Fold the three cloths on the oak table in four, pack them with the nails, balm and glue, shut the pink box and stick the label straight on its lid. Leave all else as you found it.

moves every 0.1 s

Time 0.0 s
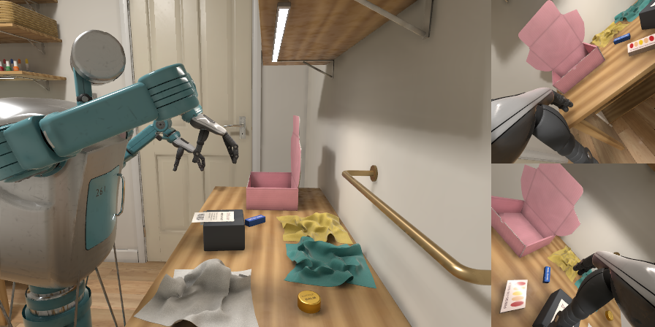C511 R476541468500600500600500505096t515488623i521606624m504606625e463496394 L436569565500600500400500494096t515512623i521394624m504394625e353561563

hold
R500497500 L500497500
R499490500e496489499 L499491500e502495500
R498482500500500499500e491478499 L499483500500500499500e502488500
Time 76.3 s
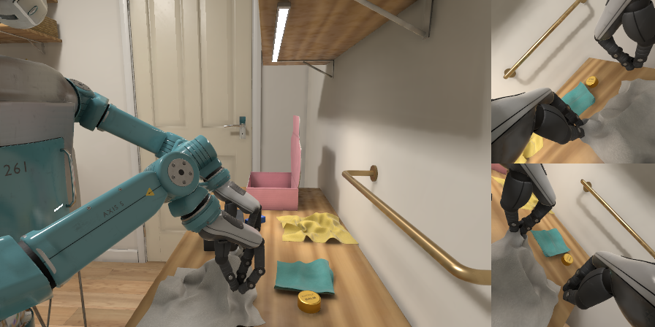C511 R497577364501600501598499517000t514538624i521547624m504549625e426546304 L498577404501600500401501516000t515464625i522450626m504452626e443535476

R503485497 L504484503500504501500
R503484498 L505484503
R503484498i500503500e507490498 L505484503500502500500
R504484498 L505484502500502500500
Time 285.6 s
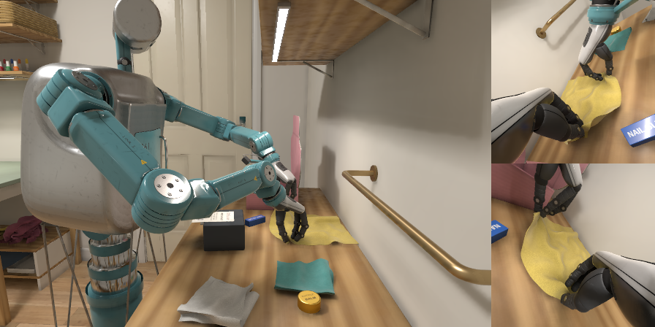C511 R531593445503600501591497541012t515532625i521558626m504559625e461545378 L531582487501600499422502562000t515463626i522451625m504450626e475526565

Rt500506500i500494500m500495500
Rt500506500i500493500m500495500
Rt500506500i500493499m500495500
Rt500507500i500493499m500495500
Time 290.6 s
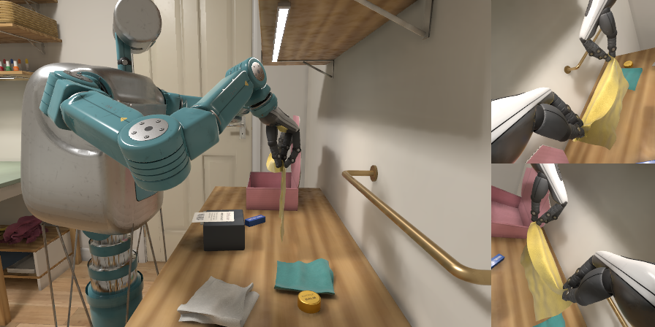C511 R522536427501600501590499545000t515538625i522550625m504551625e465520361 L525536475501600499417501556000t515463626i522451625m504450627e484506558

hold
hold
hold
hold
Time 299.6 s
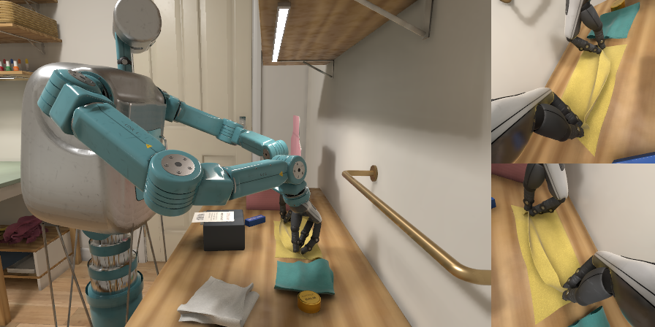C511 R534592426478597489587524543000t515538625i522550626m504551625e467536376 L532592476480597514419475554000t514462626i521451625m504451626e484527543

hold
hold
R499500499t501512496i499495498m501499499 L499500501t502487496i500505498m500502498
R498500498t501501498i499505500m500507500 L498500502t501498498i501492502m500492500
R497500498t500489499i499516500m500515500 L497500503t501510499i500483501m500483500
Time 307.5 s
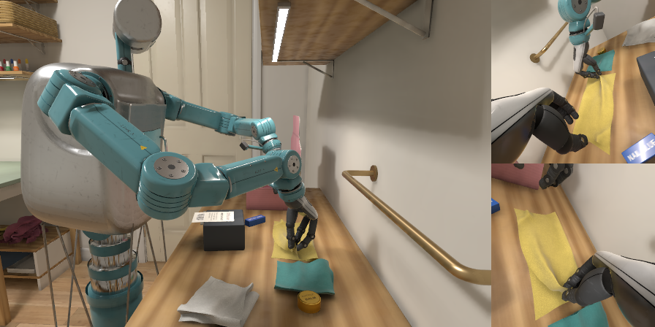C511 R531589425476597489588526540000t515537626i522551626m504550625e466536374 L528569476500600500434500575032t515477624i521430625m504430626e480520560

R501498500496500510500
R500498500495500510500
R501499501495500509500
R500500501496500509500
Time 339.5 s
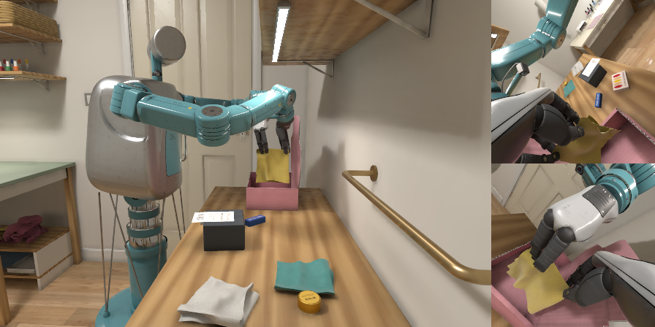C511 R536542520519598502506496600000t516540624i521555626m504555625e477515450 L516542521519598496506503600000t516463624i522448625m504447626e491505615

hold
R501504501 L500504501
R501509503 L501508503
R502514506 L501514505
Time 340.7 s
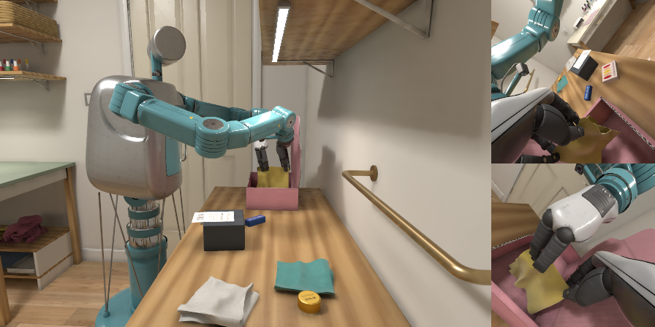C511 R537560523519598502506497600000t516540624i521555626m504555625e476524453 L516560524519598496506503600000t516463624i521448625m504448626e488516618

R501518507 L500518507
R501514513 L500513512
R501509517 L500509517
R501506520 L501506520e495499517
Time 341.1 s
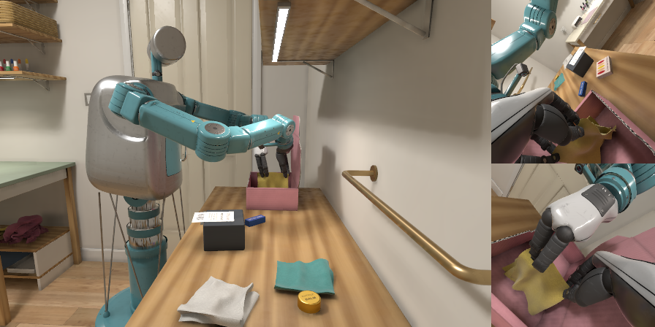C511 R538566528519598502506496600000t516540624i521555626m504555625e476527457 L517566529519598496506503600000t516463624i521448625m504448626e486519622

R501505520 L501505520
R502505520 L501505520
R502505520 L501505520
R502507520 L501507520
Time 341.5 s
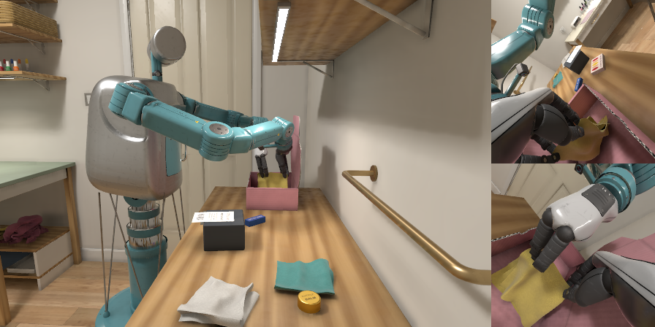C511 R538569536519598502506497600000t516540624i521555626m504555625e478527464 L517569538519598495506503600000t516463624i521448625m504448626e484519629

R501510518 L501510518
R501513516 L501513517
R501515515 L501515515
R501516514 L501516514
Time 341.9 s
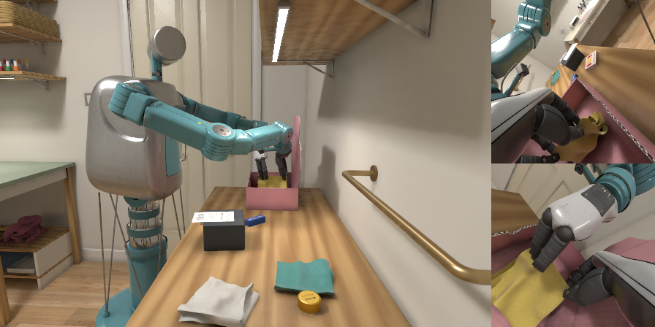C511 R539574544519598502506497600000t516540624i521555626m504555625e478529471 L518574545519598495506503600000t516463624i521448625m504448626e480521635

R501516514e501501514 L501515514
R501515514 L500515514
R501514514 L501515515
R501515515 L501516515
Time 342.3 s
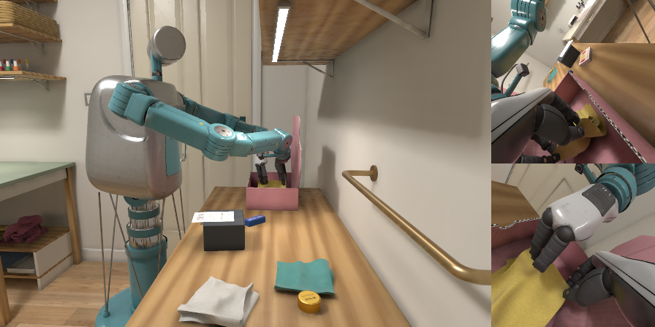C511 R539580550519598502506497600000t516540624i521555626m504555625e478530477 L518580551519598495506503600000t516463624i521448625m504448626e477523638

R502515515 L501515515
R501515515 L500515515
R501515514 L500515515
R501514513e500496517 L501513513
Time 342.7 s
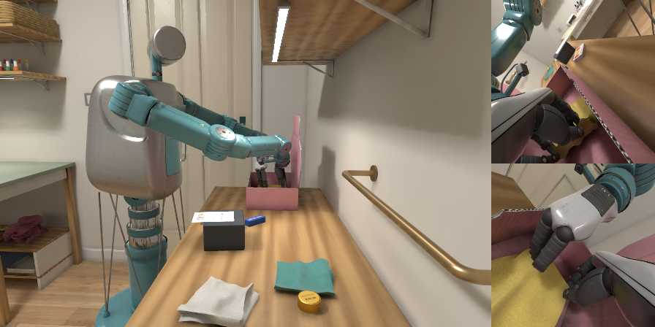C511 R539587556519598502506497600000t516540624i521555626m504555625e477531486 L518587557519598495506503600000t516463624i521448625m504448626e474526641

R501511511e502494515 L501511511
R501508508t501511496i500492497e501495512 L501509509
R500506506t500510497e500497509 L500507506
Re501498504 L500503503
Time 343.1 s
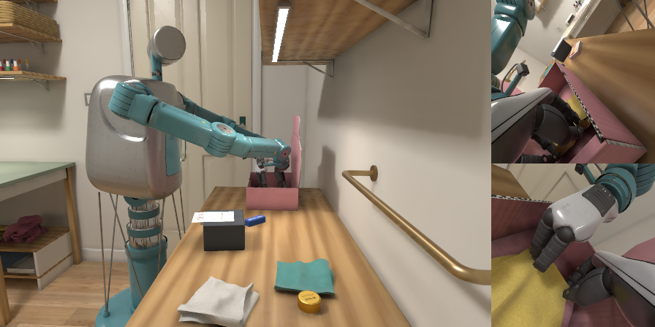C511 R540591560519598502506497600000t516540624i521554626m504555625e478529491 L519590561519598495506504600000t516463624i521449625m504448626e472527643

hold
R500501500m500497499 Lt500488496i499507497m501505498
Lt501485495i499509496
Lt501483494i499510496m500506497
Lt501481493i499511495m500507496
R501498498 L500499499t502479492i499513494m500508496
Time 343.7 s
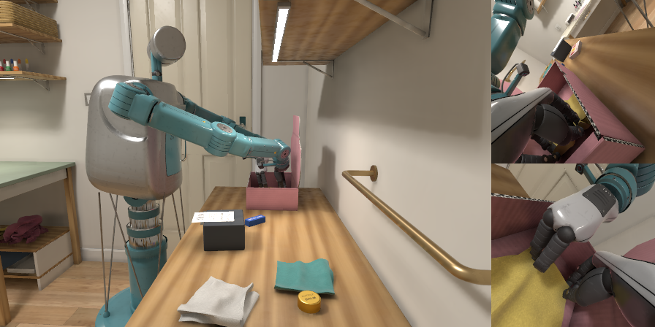C511 R540591560519598502506497600000t516540625i522554626m504555625e478529491 L519591561519598495506503600000t516463624i521449625m504448625e472527643

R501494496 L500495496m501508496
R501489493 L500489493t501482493i499511495m501507497
R501485489 L500484489t500488496i499507497m501505498
R500482487t501512496i499491497m501496498 L500482488t500490497i499506498m500504498e508490495
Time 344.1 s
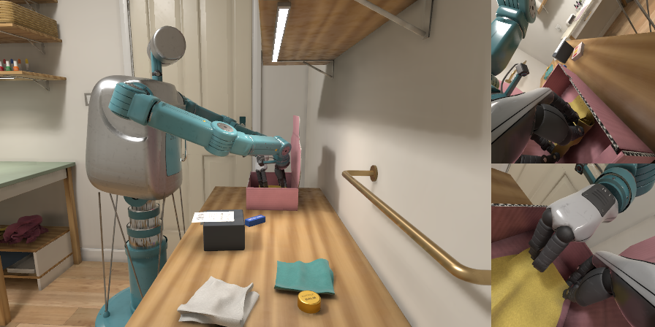C511 R540587557519598502506497600000t516540625i522554626m504555625e479528487 L519587559519598495506503600000t516463624i522448625m504448626e474526642

R500481487t501514495i499490496m501495498 L500481487
R500481487t501516494i498488496e505490480 L499481487
R499481487t501518493i498487495m500494497 L499481486
R499481486t502520492i498485494m500493497 L500481486
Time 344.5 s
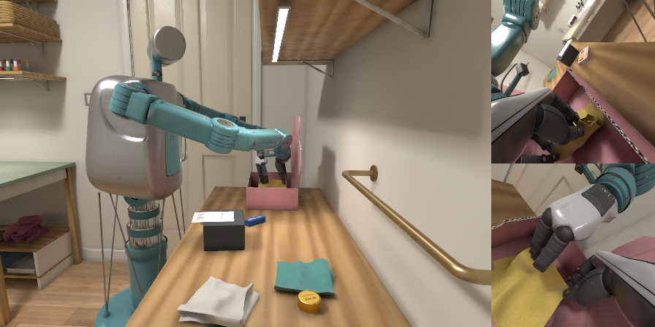C511 R540579552519598502506497600000t515540625i521554626m505554625e481524478 L519579553519598496506503600000t516463624i522448626m503448626e477522640

R500482486t502522491 L499481486
R500483485 L499482486
R499484485 L498484485
R499484484i500484493m500493496 L499484484
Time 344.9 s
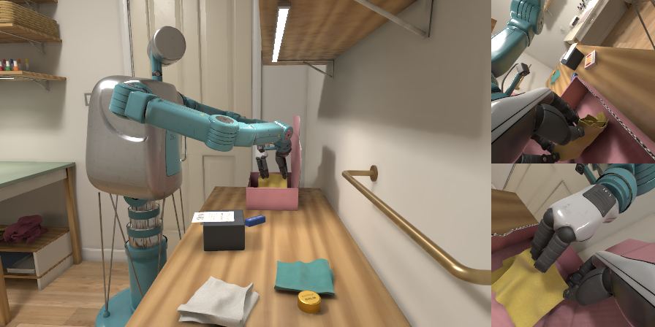C511 R539571546519598502506497600000t515540625i519554626m504554626e481522470 L518571547519598496506503600000t516463624i522448626m503448626e480520636

R500484483 L499484483
R500485482 L499485483
R499486482 L498486482t500488496i499507497m501505498
R499488481 L498488481t500486495i499508496
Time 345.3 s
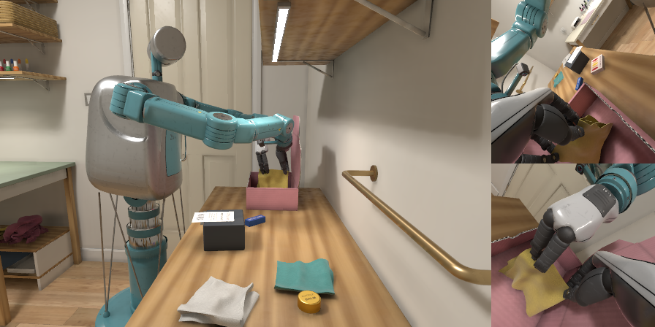C511 R539565538519598502506497600000t515540625i519554626m504554625e480519463 L518565540519598496506503600000t516463624i521449625m504448626e483517631

R500492479 L499491479t501484495i499510496m501506497
R500496477 L498496478t501482493i499511495m501507496e508495482
R499499477 L498499477t501481493i498513495m500508496
R499500477 L498500477t501478491i498514494
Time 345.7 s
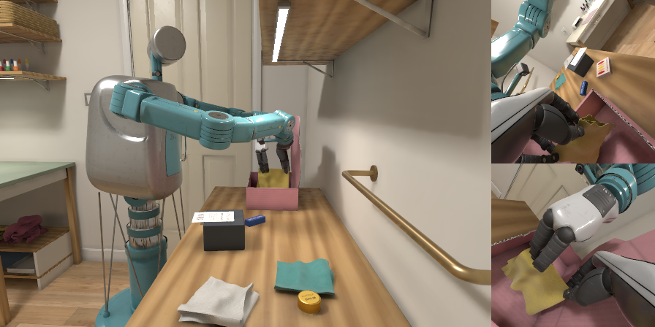C511 R538563530519598502506496600000t515540625i519554626m504554625e478519456 L517563532519598496506503600000t516462624i522448625m504448626e487516623

R499501477e494498483 L498501477
R499505481 L498505482m501509496
R500512489 L499512489
R501517499 L499517499
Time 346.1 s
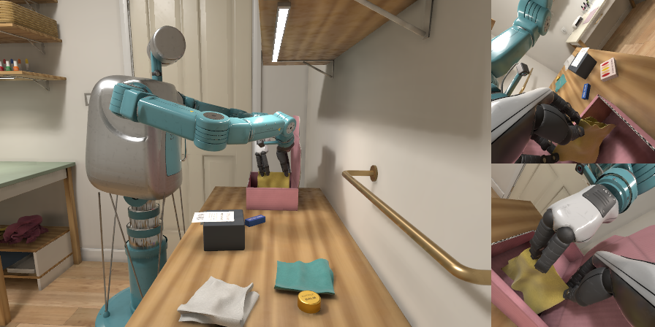C511 R538565522519598502506496600000t515540625i519554626m504554625e476519450 L517565523519598496506503600000t516463624i524449625m503448626e488517617

R501519507 L500518507
R501515513t502516494i502488496m501495498 L500515514
R501509519t502511496i502492497m500497498 L501510519
R502504522m500497499 L501505523t501481493i496512495m502508496
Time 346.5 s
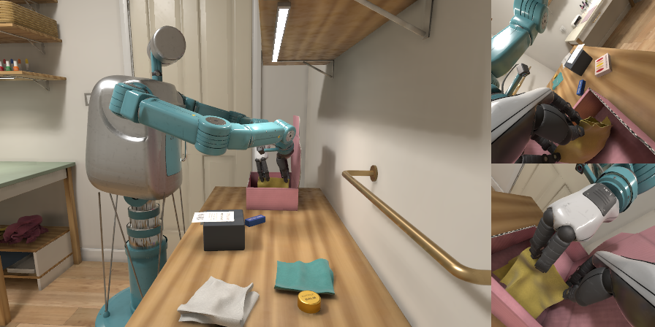C511 R538571527519598502506497600000t516540625i521554626m504554625e477522455 L517570528519598496506503600000t516463624i524449625m503448626e486520621

R502502523 L501503524t500487496i497508497m502505497
R502501523 L501501523t500489497i498507498
R502500523 L502501523
R502502523e506495518 L502502523i499507497m500505498
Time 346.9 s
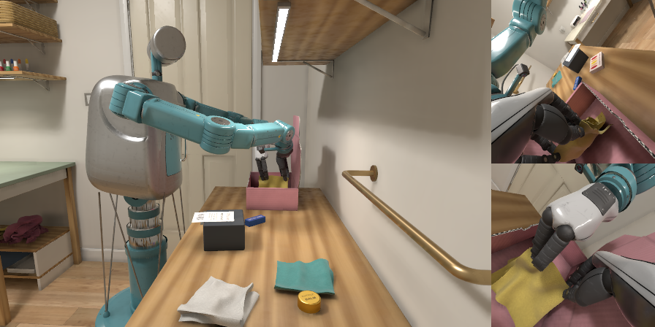C511 R539571536519598502506497600000t516540625i521554626m504554626e479522463 L518571538519598495506503600000t516463625i522449626m505448626e483520629

R501504522e506495517 L501505522t500488496i499507497m500505498
R501508520e504499517 L501508520i499507497
R501513517 L501513518t500488496
R501516516 L501516516
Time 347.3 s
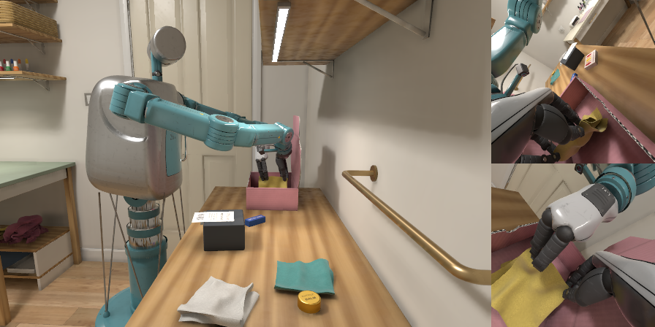C511 R539575545519598502506497600000t516540625i521554626m504554626e481522470 L518575546519598495506504600000t516463625i521449626m504448626e480521635

R501518514 L500518515e494503508
R501518514 L501518515
R501517515 L501517515
R501516516 L501517516
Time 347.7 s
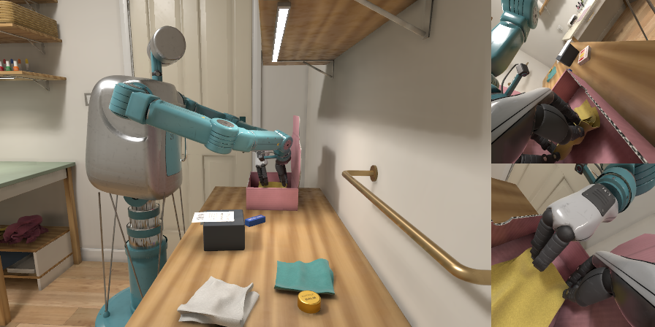C511 R540581550519598502506497600000t516540625i521554626m504554626e480525478 L519581552519598495506503600000t516463625i521449626m504448626e477523639

R501516517 L501516516
R501515516e499501522 L501515515
R501513514e499498521 L501513514
R502510510e498500518 L501510511
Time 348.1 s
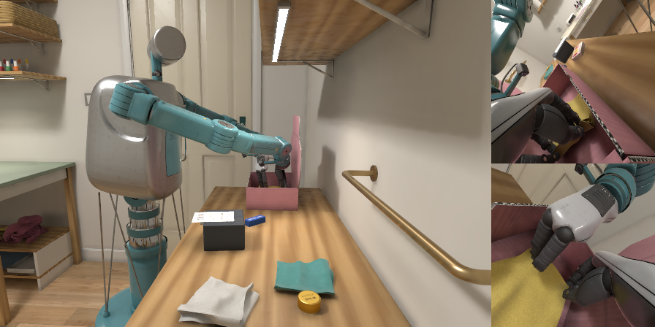C511 R540588557519598502506497600000t516540625i521554626m504554626e479526488 L519588558519598495506503600000t516463625i521449626m504448626e474526642

R501508508e497502514 L500508508
R500506505 L500506505
hold
L500501501t500487496i499508497m500506497
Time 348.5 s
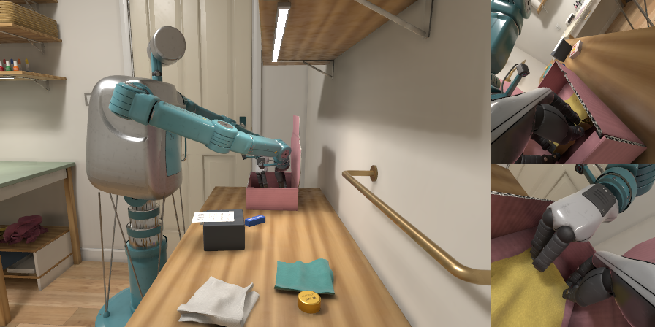C511 R540591560519598502506497600000t516540625i521554626m504554626e479527492 L519591561519598495506504600000t516463625i521449626m504448626e473526643

Lt501484495i499510496m500507497
Lt501482494i499511496
Lt501480493i498513495m501508496
Lt501478492i498514494m501509496
Lt502476490i498515493m500510495
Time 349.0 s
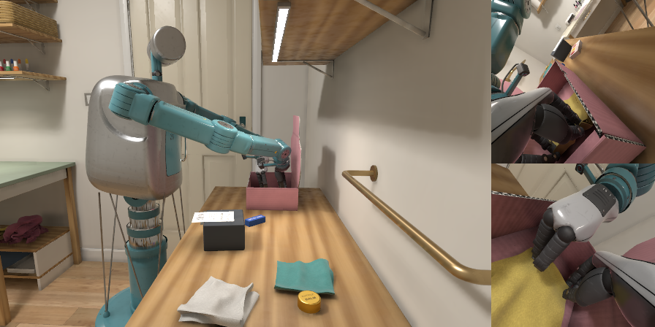C511 R540591560519598502506497600000t516540625i521554626m504554626e479527492 L519591561519598495506503600000t516463625i521449626m505448626e473526643

Lm500510495
hold
hold
Li494513494
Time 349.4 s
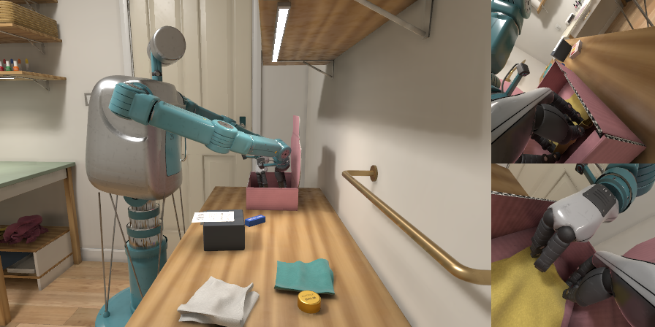C511 R540591560519598502506497600000t516540625i521554626m504554626e479527492 L519591561519598495506503600000t517463625i526450625m504448626e473526643

Rt500510496 Lt501477491i494512494m501509495
R501500501t500504498i499498498m500501499 L500501501t500486495i497505497m501503497
R501500502t500495499i500505499m500507499 L500500502t501499499i500494500m500493499
Rt500491500i500509500m500510500 L500500503t500507499i501487500m500489499
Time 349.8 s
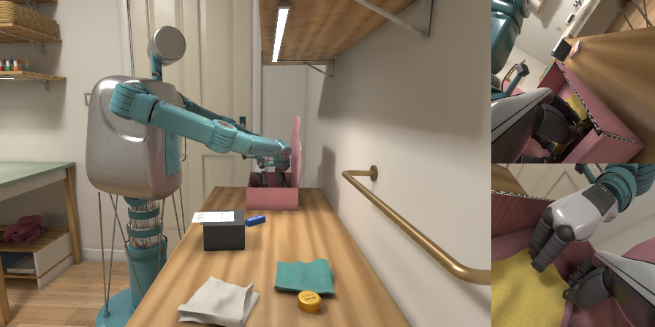C511 R540591560519598502506497600005t516538624i521556625m504558625e479527492 L519591562519598496506503600002t515462624i521445625m504444625e473526643

R500499502t499490501i500510501 L500500502t500509500i500488500m500490499
R500499503i500506501 L500499502t500509500
R500500503t500498500i500502500 Lt500504500i500498500m500498500
R500500502 L500499502t500501500
